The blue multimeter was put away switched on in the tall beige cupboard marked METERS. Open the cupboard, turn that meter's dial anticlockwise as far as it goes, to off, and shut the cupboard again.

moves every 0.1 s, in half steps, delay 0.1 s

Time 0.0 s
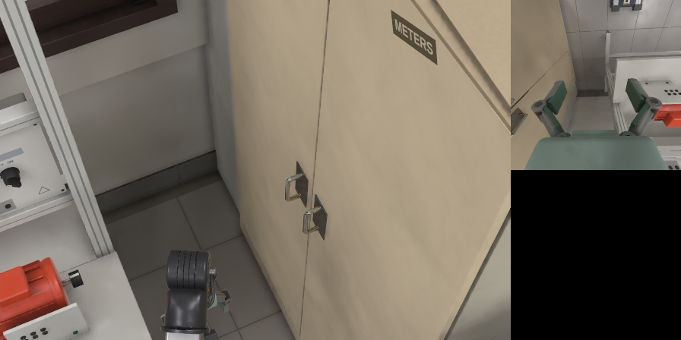C558 R468892404500600501409500459096e467845381

hold
B504500500
B514500500
B528500500
B542500500
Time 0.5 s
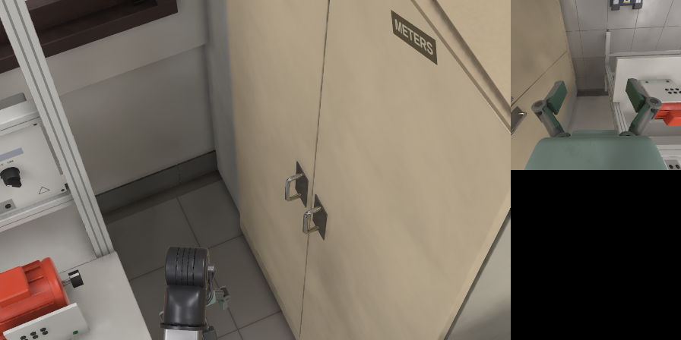C558 R467891407500600501409500459096e466845383

B552500500
B560500500
B564500500
B566500500
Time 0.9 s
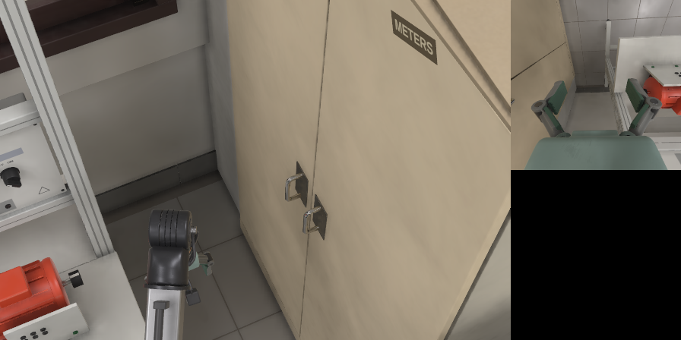C558 R458891427500600501409500459096e458845401

B563500501
B556500501
B546500500
B535500500
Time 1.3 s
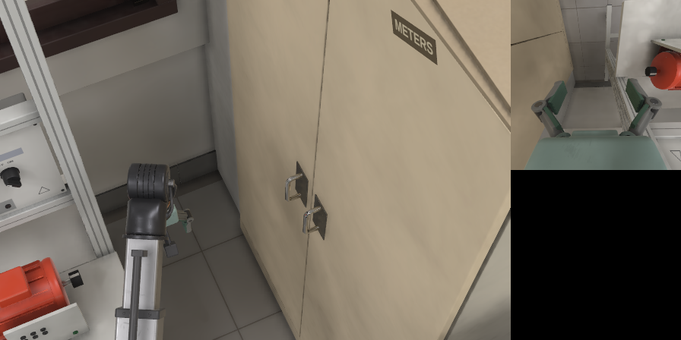C558 R447892450500600500409500459096e447845425

hold
hold
hold
hold
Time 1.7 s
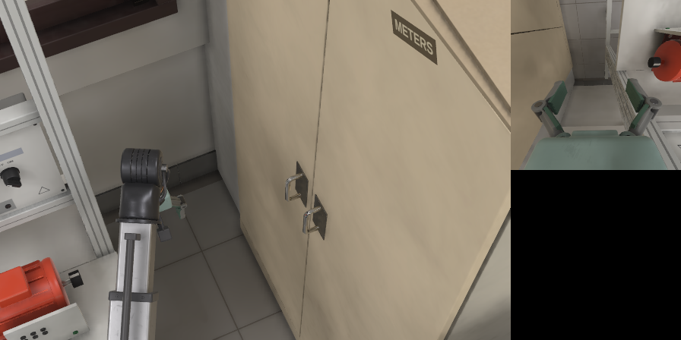C558 R445891456500600500409500459096e443845434

hold
hold
hold
R504500501499496498500
R509500501500490494496
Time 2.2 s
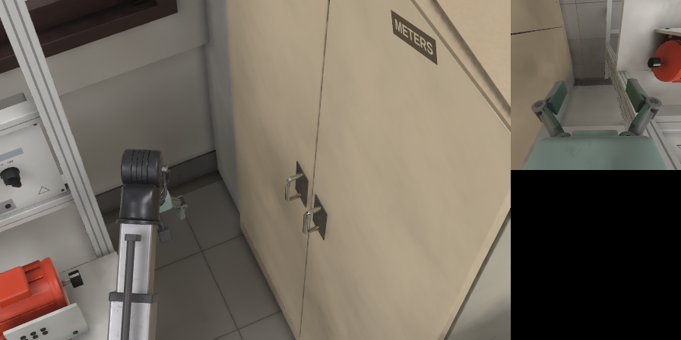C558 R445892456500600501409500459096e444845433

R517500500499480490500
R523498500497472484493
R530496500495464480500
R532494501496458478496
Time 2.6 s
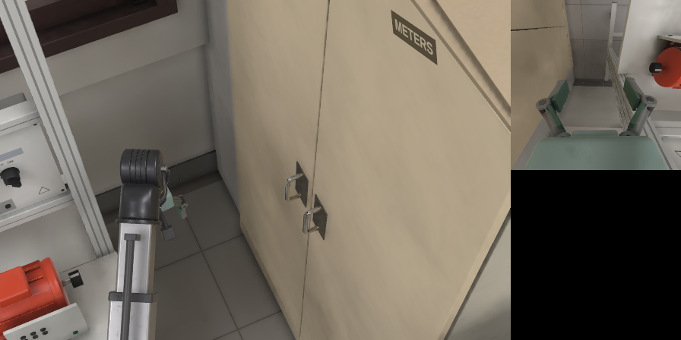C558 R447892456504600500412504452089e443845433

R534494501496454476500
R536494500496454476497
R536496500495454474500
R539496501495454474497
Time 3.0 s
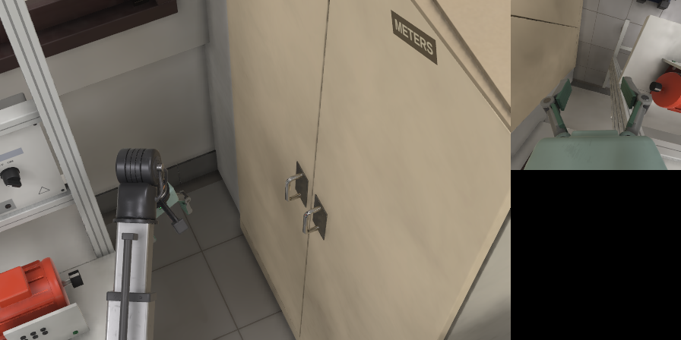C558 R452891456516599500426512433082e442845433

R537496502495452474500
R539494501495452474497
R537494502495454474500
R539494503497454473497
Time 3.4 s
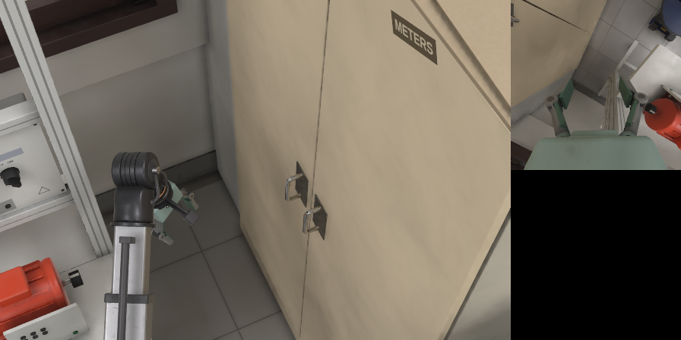C558 R458890456528596503447518417075e441846432

R539496503497454473500
R541496507496454476496
R543498508496454476500
R547498513496454476497
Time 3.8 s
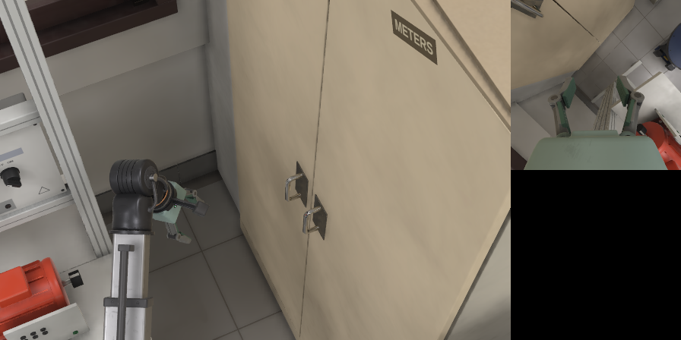C558 R464889457539591510472522407068e440848429

R550500514495452474500
R551500518497452473496
R555502523497452473500
R558502526497454473497
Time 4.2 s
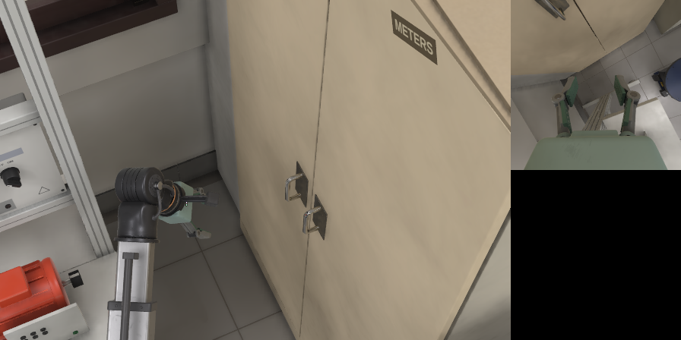C558 R471889459547586518498522402061e443851426

R561504529495454474500
R565506532495454474496
R566506536496454476500
R571508538498454475497
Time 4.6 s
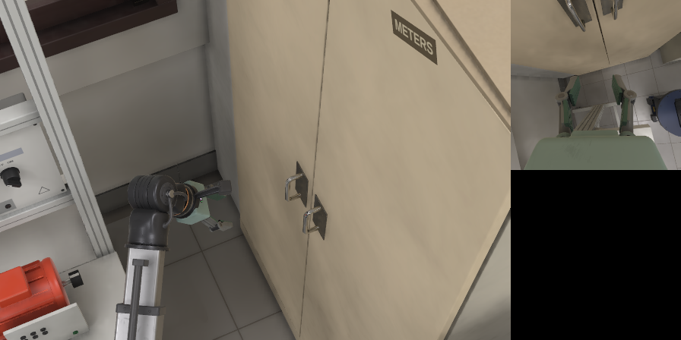C558 R480890463552580529525518405054e448854424

R572508540498452475500
R574510542497452473496
R572510542495454474500
R572510542496456476500
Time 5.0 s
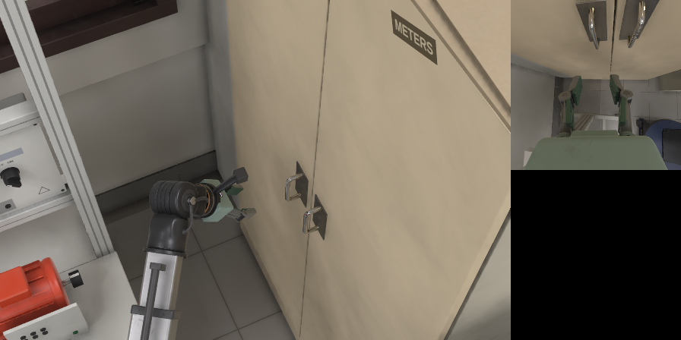C558 R490891470554574541549512414046e456858424

R562508537497462480500
R551506531498468484500
R535504521500476487500
R524502515499484492497
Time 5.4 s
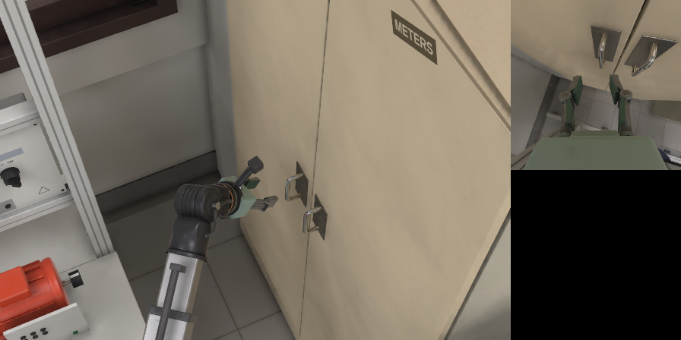C558 R500892475552569550567503426046e465862424

R513502508
R508502504499496496500
R505500502499498498500
R503500501
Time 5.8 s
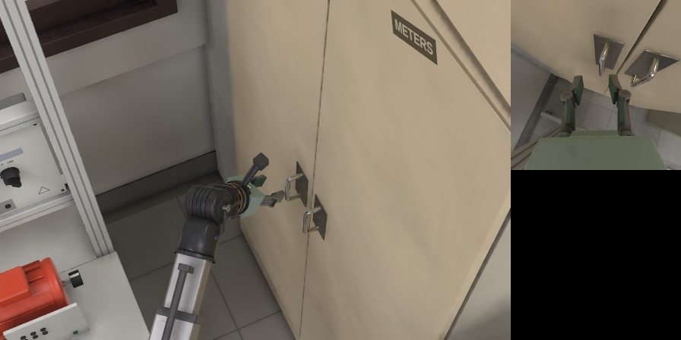C558 R504893477551567554572500431043e468863424

hold
hold
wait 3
R503506501
R508514504
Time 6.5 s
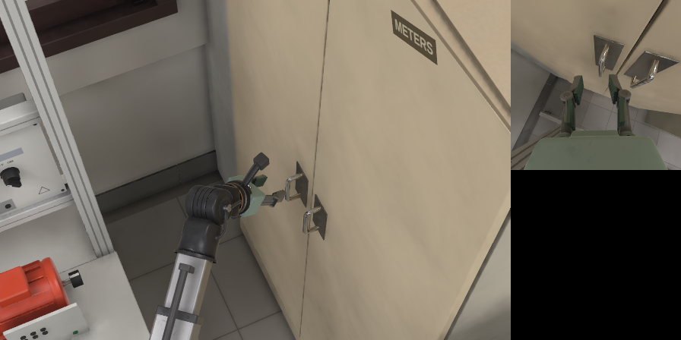C558 R504893478551567554573500431043e469863424

R518530508500500500495
R530548513
R538562518500500500491
R544568523
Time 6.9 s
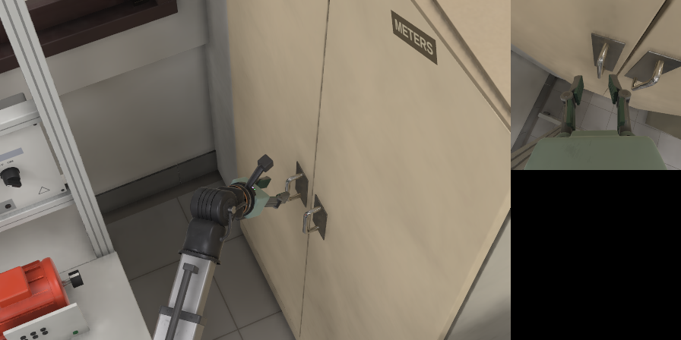C558 R507897479551567554573500431039e470866425

R540562524
R534550524
R524534519500500500465
hold
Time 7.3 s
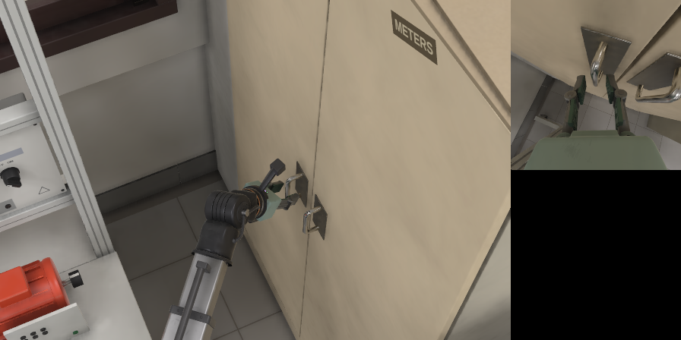C558 R513907482551567554573500431031e476874428

hold
hold
R500504500
R490504495500502500500
R476504494500504500500
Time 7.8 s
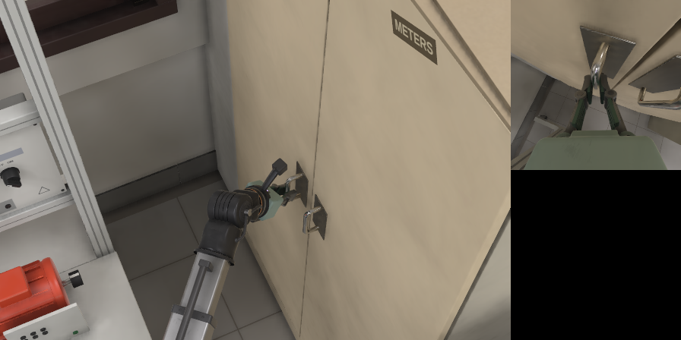C558 R513908483551567554573500432011e477876430

R464504489500506500500
R452504485500506500500
R441504483498506501500
R423504481499508503500
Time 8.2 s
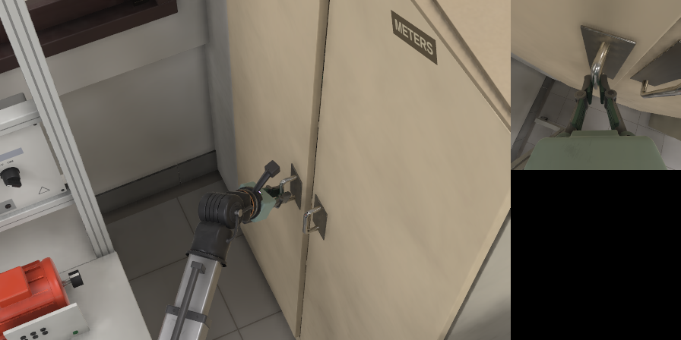C558 R509908482553566553571500429011e473876429

R404506481499512503500
R383506482501514502500
R365506484501516502500
R354506490501518502500
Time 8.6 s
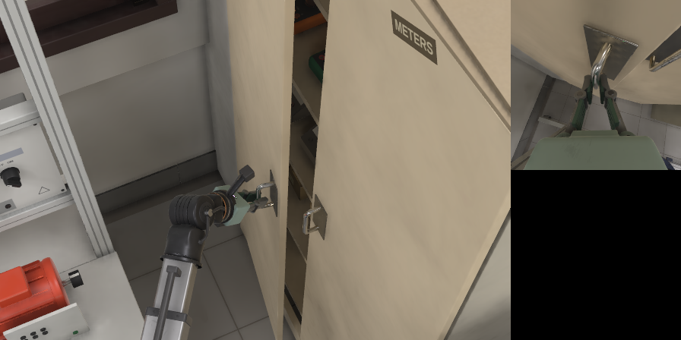C558 R495908479556567549566499425011e461876427

R351506498501518502500
R358506506501518502500
R372506511501514502500
R397506513500512500500
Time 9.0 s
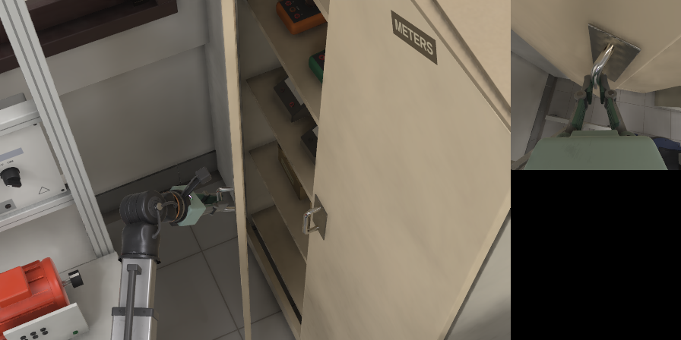C558 R473908478561566543558500418011e440876429

R420506514500508500500
R446504511500506500525
hold
R487502505
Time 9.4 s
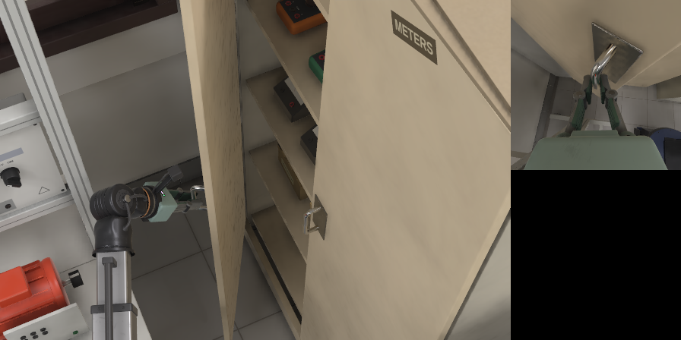C558 R461908480563566540554500416020e427876432

hold
hold
hold
hold
R489490493
